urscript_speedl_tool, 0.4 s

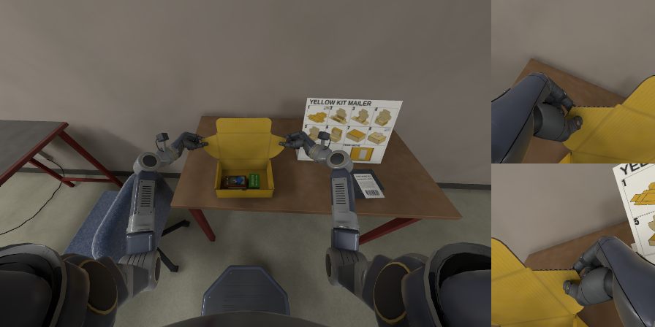R 154 484 499, -86 42 28, 28 -5 96, 0, tips 15 38 124, 16 55 125, 6 43 73, -10 40 65, -22 39 59. L -170 484 495, 86 42 30, 31 5 -95, 0, tips 15 -40 123, 16 -54 125, 6 -43 72, -10 -40 65, -21 -39 58. Base. Head 0 52. Camera 664, 0 78 62, 100 0 0

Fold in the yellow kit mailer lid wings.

speedl(in_tool([0.000, -0.007, 0.000, -0.14, -0.03, 0.06]), a=5) # right
rq_move(255) # right
set_thumb([0.007, 0.064, -0.030]) # right
set_index([0.012, -0.062, -0.032]) # right
set_middle([0.000, 0.000, -0.008]) # right
set_ring([0.000, 0.000, -0.008]) # right
set_little([0.002, 0.002, -0.010]) # right
speedl(in_tool([-0.001, 0.007, 0.000, 0.16, -0.03, -0.07]), a=5) # left
rq_move(255) # left
set_thumb([0.005, -0.037, -0.024]) # left
set_index([0.009, 0.032, -0.024]) # left
set_middle([0.000, 0.000, -0.006]) # left
set_ring([0.000, 0.000, -0.006]) # left
set_little([0.003, -0.003, -0.007]) # left
set_base([0.000, 0.000, 0.000])
set_head([0.00, 0.00])
